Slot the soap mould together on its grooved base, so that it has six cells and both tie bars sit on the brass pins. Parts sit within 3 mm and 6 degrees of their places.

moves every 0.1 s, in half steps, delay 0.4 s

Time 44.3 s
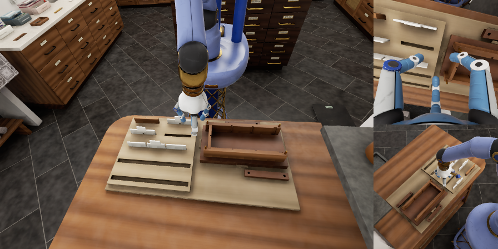C551 R490622353496600503585505448061t500464647i534520647m465520646e495505412

R393522552498576500500
R411536543498562500500
R442534529498542502500
R469522514498522502500
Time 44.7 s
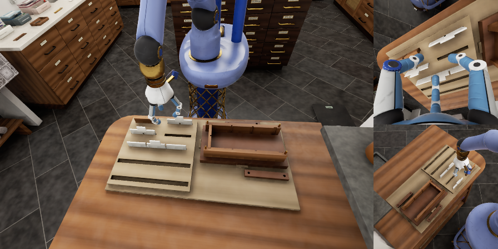C551 R464622365500600502536502407057t500464647i531519647m468518646e487503418

R490508505500508502500
hold
hold
R502500500
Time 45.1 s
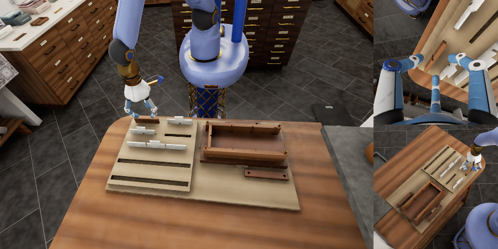C551 R445628374501600500490500400057t500464647i531519647m468518646e480506417

hold
R502506498
R502514498
R502530498500500498500
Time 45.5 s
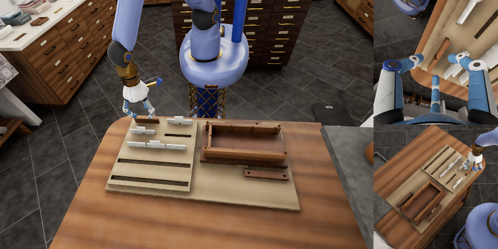C551 R444629375500600500486500401057t500464647i531519647m468518646e479507417

R502538500
R500532500
R500520500
R500510500
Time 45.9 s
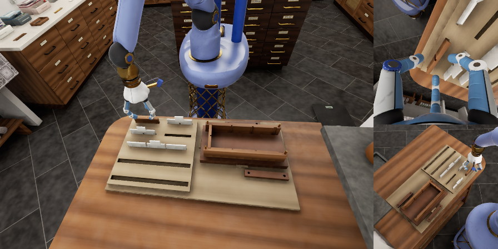C551 R444631374500600500486500401057t500464647i531519647m468518646e479507416

hold
hold
hold
Rt500518501i493496500m507496500
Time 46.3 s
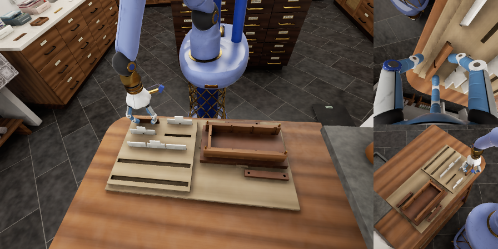C551 R444637374501600500486500401057t500464647i531519647m468518646e476510413

Rt500514503
Rt500515502
Rt500516498
Ri499499500
hold
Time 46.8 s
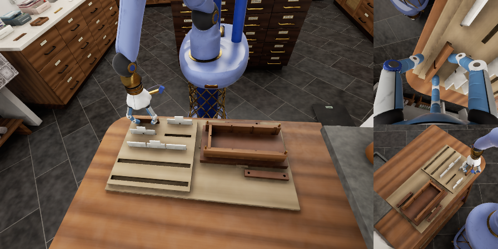C551 R444638374501600500486500401053t500467647i530518647m469518646e476511413

Rm501500500
Rt500503499
Rt500504499i500499500m501499500
Rt500505498i500498500m502498500
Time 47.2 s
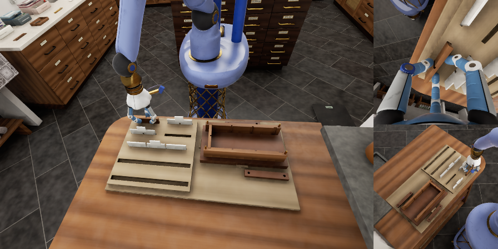C551 R444638374501600500486500401030t500489648i525515646m475514646e476511413

Rt500505498m502497500
Rt500505498i499497500m502496500
R500498500i499496500m502495500
R500492500m501495499
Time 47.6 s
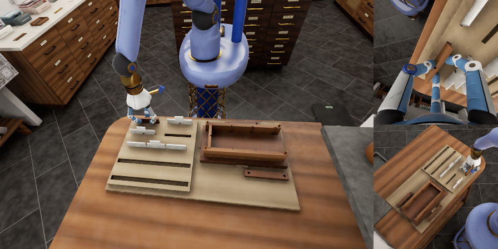C551 R444638374501600500486500401028t500491647i525515647m475515647e476511413

R500482500t500504497i499495499m501495499
R500458500
R504434500500498500500
R520418495500492500500
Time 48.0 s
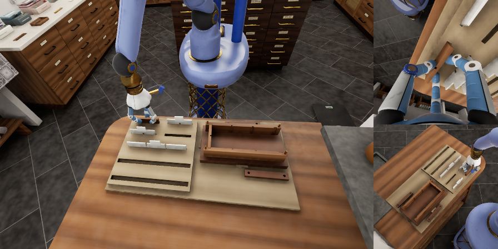C551 R444638374501600500486500401027t500492647i525515647m476515647e476511413

R541414488500484500500
R574416476500472500500
R602426468502462500500
R621450461502456500500
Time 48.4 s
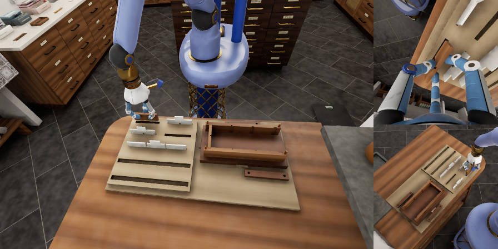C551 R445629374501600500487500401027t500491647i525513647m476513647e479506417

R625476459502452498500
R627492459500450498500
R629498460500450498500
R629500460500452498500
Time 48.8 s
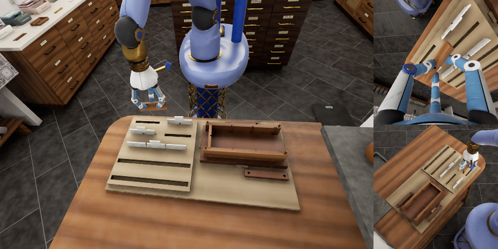C551 R459612370500600499506499400027t500491646i525513647m476513647e491498426

R631500460500452498500
R629500460500452498500
R627500459500452500500
R629500460500452500500
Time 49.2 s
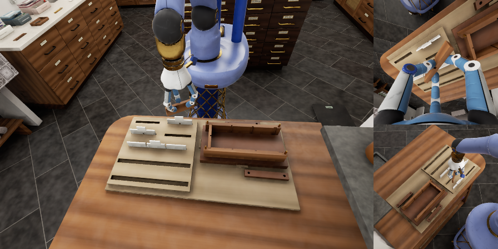C551 R486608362500600500541500409027t500491646i525513647m476513647e499497425

R629500460498450498500
R629502460498450498500
R627504459500452498500
R627518459500454498500
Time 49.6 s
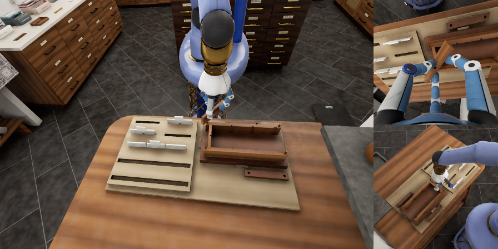C551 R514608353500600501571501429027t500491646i525513647m476513647e504499419

R616534463498456500500
R592548471498464500500
R561554482498476498500
R531542490498488498500
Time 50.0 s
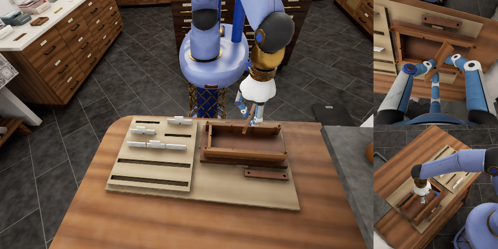C551 R541609345500600501591501459027t500491646i525513647m476513647e512505408

R510526495
hold
hold
hold
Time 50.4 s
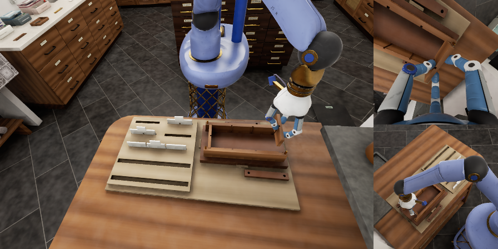C551 R562618339499600502599501485027t500491646i525513647m476513647e521516396

hold
R500506500498498492500
R500510500497498486500
R498510500
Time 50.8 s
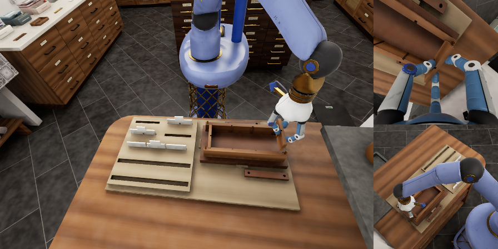C551 R563621338500600501599500487027t500491646i525513647m476513647e522518394

R500508500
R500508500
R500510500
R500510500
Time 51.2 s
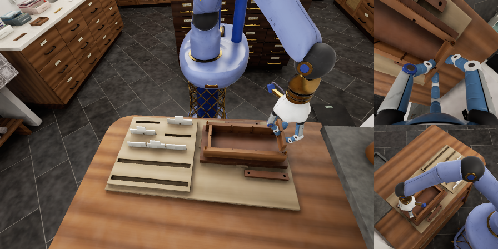C551 R563623338505600500599495487027t500491646i525513647m476513647e519517394

R500510500
R500506500
hold
hold
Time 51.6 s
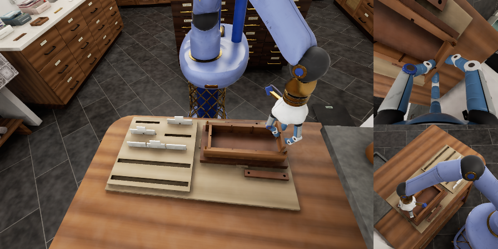C551 R563625338506600499599494487027t500491646i525513647m476513647e519518394

R500506502
R500512500
R500514500500500498500
R500514500
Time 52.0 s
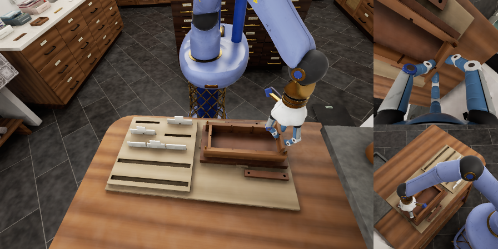C551 R563626338506600499599494487027t500491646i525513647m476513647e519519393

R498520500
R498526500
R500524500
R500514500
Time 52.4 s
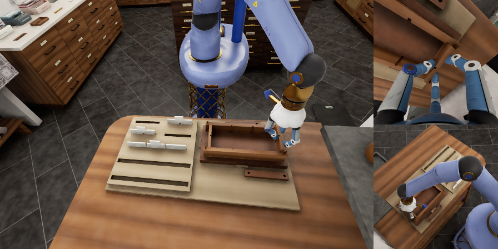C551 R563629338507600499599493487027t500491646i525513647m476513647e519520392

hold
hold
R500502500t500501500i500501500m500501500
Rt500501500i500501500
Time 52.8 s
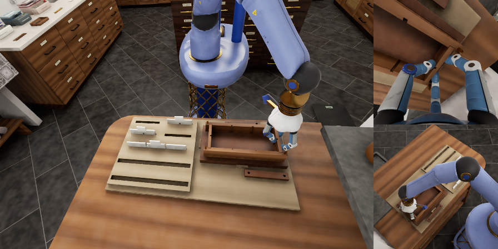C551 R563634338507600500599493487027t500491646i525513647m476513647e520522390

Rt500499500m499500500
R500500500t500499500i501500500
R500498500t500498500i502500500m498500500
R500494500t500497500i503501500m497501500
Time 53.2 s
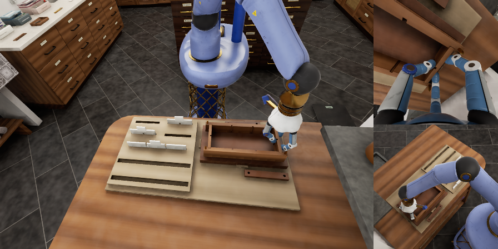C551 R563634338507600499599493487028t500491647i525515647m476514647e520522390

R500488500t500492500i506502500m495503500
R500480500t500482500i509505500m491505500
R500464500t500477500i512507500m488507500
R498452502i508505500m492505500
R490458501500504500500i503502499m497502499
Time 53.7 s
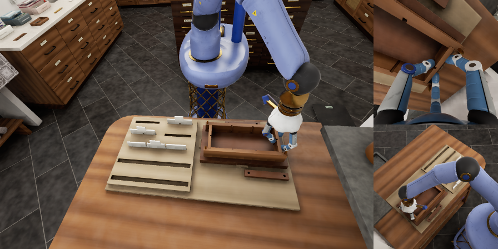C551 R563633338507600499599493487031t500489647i526515647m474514647e520522390

R478470501500510500500i499500500m501500500
R448484501502522500500i497499500m503498500
R418496505502534500500i496498500m504498500
R393500506502544502500i496498500m504498500
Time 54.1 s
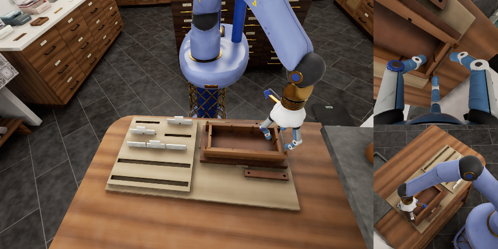C551 R563626338507600499599493487062t500467647i537521647m463521647e519519393

R378500505502552502500i496498500
R374498505502554502500
R371498506502556502500i499499500
R371498506502556502500
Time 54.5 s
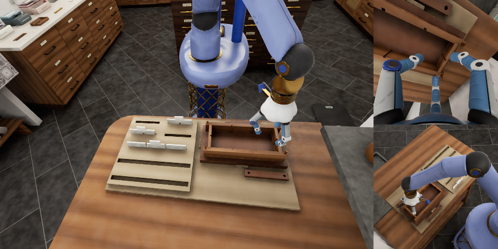C551 R553622338507600499596493472062t500464647i535520647m465520647e514514397

R374500505502554504500
R374500505504554504500
R373500507504554502500
R373500507502554502500
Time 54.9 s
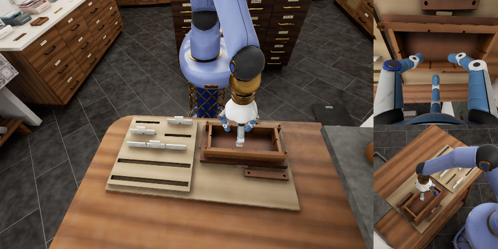C551 R526622339505600497577494437057t500464647i532518647m468519647e505509402

R374500505502552502500
R374500505502552500500
R377500507502552500500
R391506506502546502500
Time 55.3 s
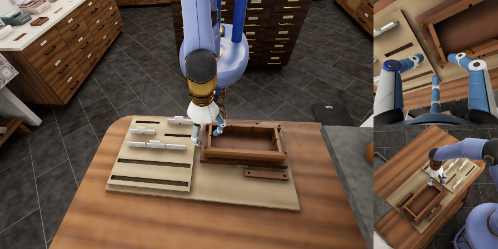C551 R498622340502600498545497411057t500464647i532518647m468519647e498508405

R410514505502538502500
R444518503502526502500
R470516502500514502500
R490510501
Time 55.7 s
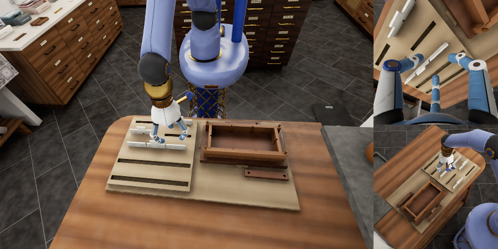C551 R471622341502600499508499400057t500464647i532518647m468519647e489511404

hold
R500500500500500500500
hold
hold
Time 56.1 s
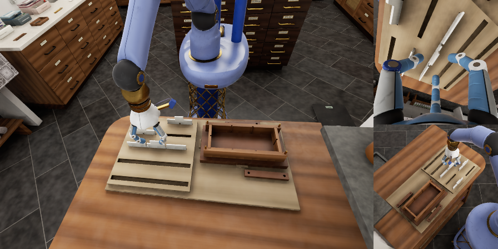C551 R458626342501600500487500401057t500464647i532518647m468519647e484515402

R502506498
R504512498
R502524500
R500532500
R500528500
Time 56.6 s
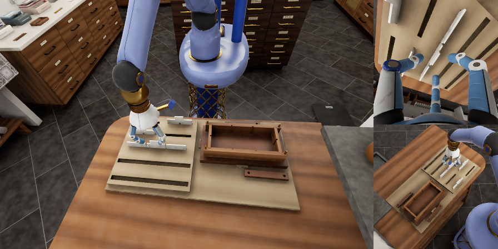C551 R457626342501600500486500401057t500464647i532518647m468519647e484515402

R500518500
hold
R500500500
hold
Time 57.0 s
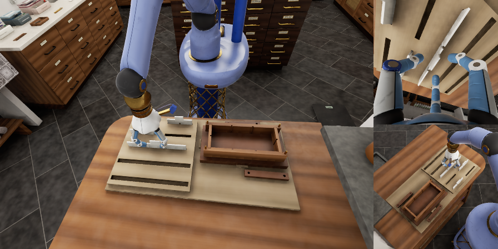C551 R458632341501600500486500401057t500464647i532518647m468519647e483517400

hold
Rt500517501i489494501m511494501
Rt500514503i490494502m510494502
Rt500515502i489494501m511494501
Rt500517498i487493499m513492499
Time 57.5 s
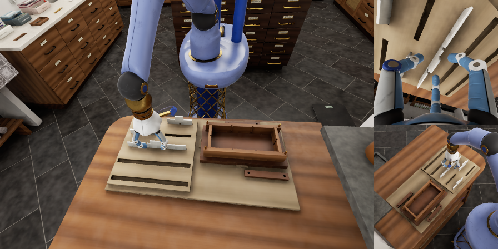C551 R458633341501600500486500401057t500464647i532518647m468519647e483518399

Ri489494498m511493498
hold
Rm504498499
Rt500503499i497497499m505498498
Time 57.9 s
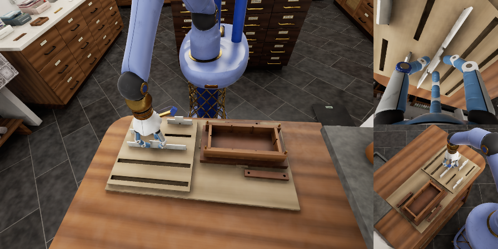C551 R458633341501600500486500401031t500480649i522512648m478513649e483518399

Rt500505499i496496499m506497498
Rt500506498i495495498m507495497
Rt500507497i495495498
Rt500507496i495494497m504494497
Rt500508495m502494498
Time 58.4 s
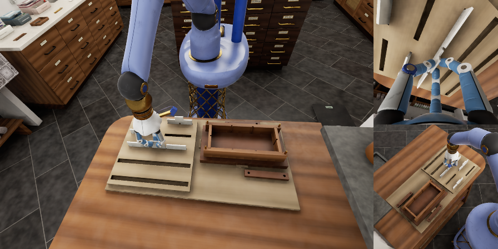C551 R458633341501600500487500401011t500490647i513508647m487508647e483518399

R500494500
R500484500
R500464500
R502444500
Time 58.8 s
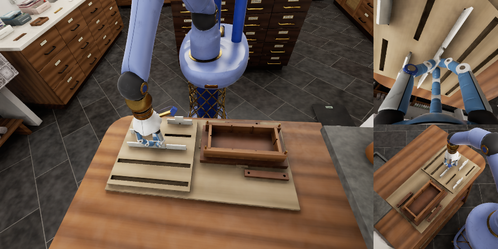C551 R458633341501600500486500401007t500491647i511507647m490507646e483518399

R510430501
R522430501
R550448501
R580470499
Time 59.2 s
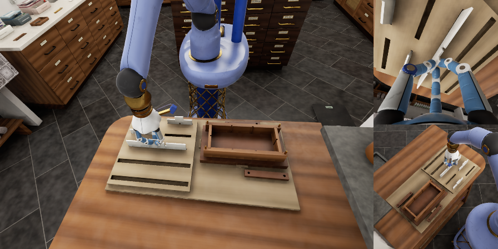C551 R458630341501600500487500401007t500491647i511507647m490507646e484517400

R604486496502500502500
R618494497
R628498498
R630500498500500500500
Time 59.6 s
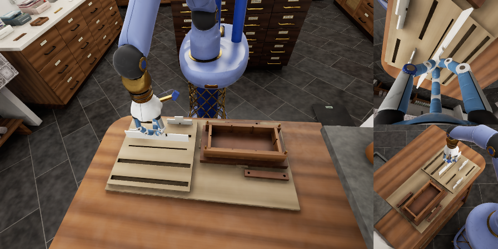C551 R463616342501600499487499401007t500491647i511507647m490507646e489510406

R628500498500500502500
R626500497
R628500498
R622500499500500500500
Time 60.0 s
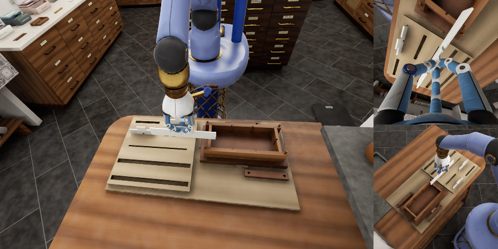C551 R488614341499600500487500401007t500491647i511507647m490507646e500506408

R608502498
R588502499500500500500
R558508499
R528512500
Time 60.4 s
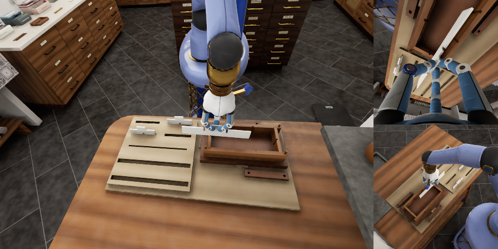C551 R515614341498600500486500401007t500491647i511507647m490507646e511506408

R510508499
hold
hold
hold
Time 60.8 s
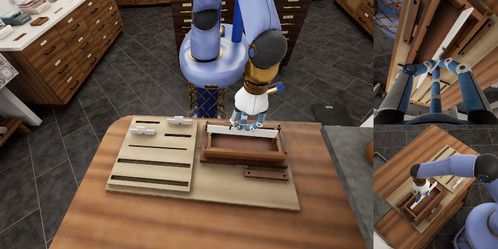C551 R534615341497600500486500401007t500491647i511507647m490507646e519507406

R502504502500498500500
R504506502498496502500
R504508500
R502508500
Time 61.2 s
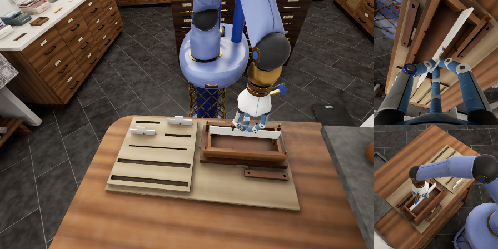C551 R535616341497600500486500401007t500491647i511507647m490507646e519508405

R498508500
R498506500
R502506500
R504506500500500498500
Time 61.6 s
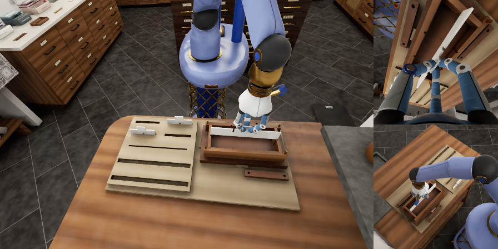C551 R536618341496600499488499401007t500491647i511507647m490507646e520508405

R502506500
R500506500500500496500
R498508500500500496500
R496508502500500496500
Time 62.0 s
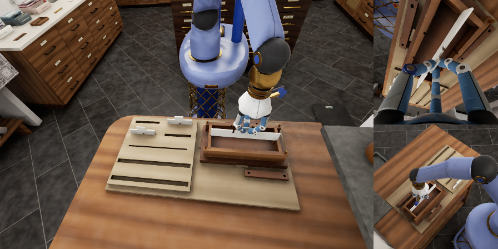C551 R536620341496600499488499401007t500491647i511507647m490507646e520509404

R496504502
hold
hold
hold
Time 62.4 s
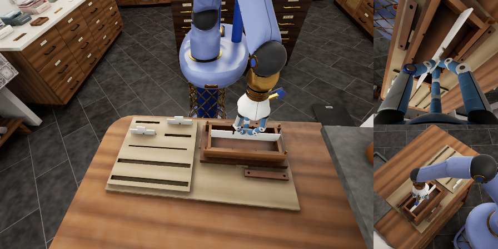C551 R536621341499600500488499401007t500491647i511507647m490507646e519509404

R500506500
R500512500
R500514500
R500514500
R500520500
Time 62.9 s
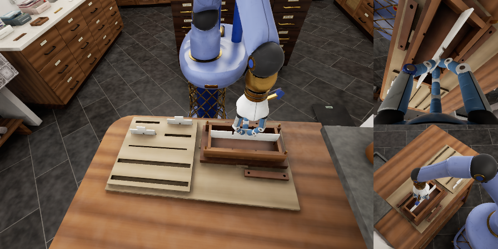C551 R536622341500600500488500401007t500491647i511507647m490507646e519509403

R498526498500498498500
R498522498
R500514500500500500500
R502506502
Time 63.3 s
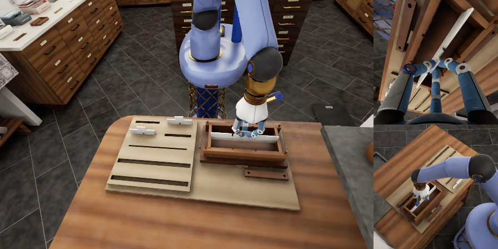C551 R536625341500600500488500401007t500491647i511507647m490507646e519510402

hold
hold
hold
Rt500501500i501500500m499500500
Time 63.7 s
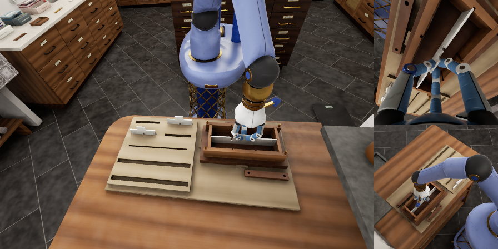C551 R536629341500600500489500401007t500491647i511507647m490506646e519512400

R500500500t500501500i499500500m501500500
R500498500t500499500i501500500m499500500
Rt500499500i501500500m498500500
R500498500t500498500i502501500m497501500
R498496500t500497499i503501500m497501500
R498488500t500490499i508504500m492504500
R500478500t500486499i512506499m489506500
R500462500t500486500m489506500
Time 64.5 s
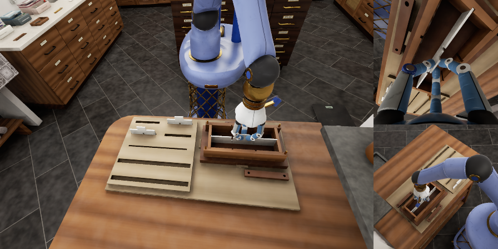C551 R536629341500600500489500401009t500489647i512508647m489507647e519512400

R496450502i506503500m494503500
R481460511m497501500
R461482520t500499500
R428494536
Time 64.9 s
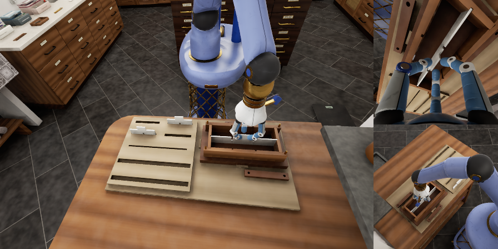C551 R536626341500600500489500401025t500480647i518511647m482511647e519511401

R397498550
R380498561502502500500
R376500563
R374502563502502500500
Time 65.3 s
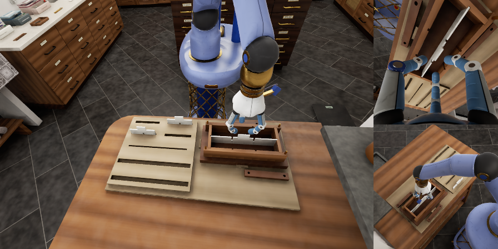C551 R532619343500600499489499401040t500472647i524514647m476514647e517507406

R374506565
R386522559
R403536548
R434534532
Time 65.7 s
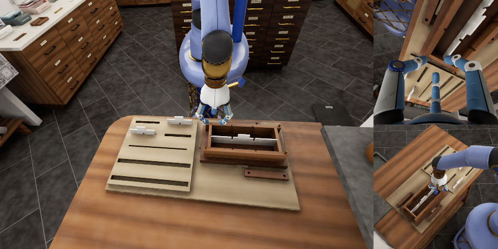C551 R508619355500600500488500401040t500472647i524514647m476514647e507501415

R465522518
R488512507
hold
hold
